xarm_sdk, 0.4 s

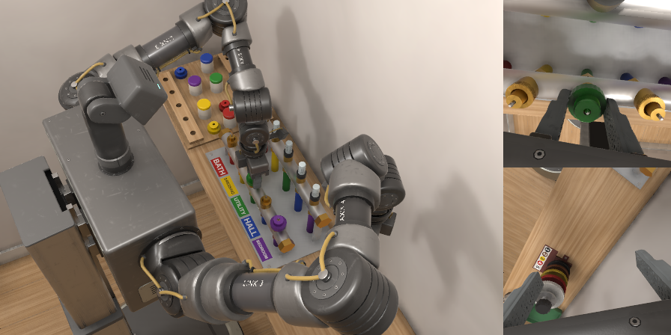R 405 -335 387, 0 0 -100, 76 65 0, 110. L 393 71 120, 0 0 -100, -22 -98 0, 41. Base. Camera -54 -722 1422, 28 51 -81, 87 -50 -1
right.set_servo_cartesian([405.1, -334.9, 387.4, -179.9, 0.0, 130.3])
right.set_gripper_position(850)
left.set_servo_cartesian([392.7, 71.1, 119.8, 179.8, -0.1, -12.6])
left.set_gripper_position(313)
base.move(0.0, 0.0, 0.0)

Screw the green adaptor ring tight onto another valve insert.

right.set_servo_cartesian([405.3, -335.0, 387.1, -179.8, 0.0, 130.3])
left.set_servo_cartesian([392.7, 71.0, 119.8, 180.1, -0.5, -64.5])
left.set_gripper_position(237)
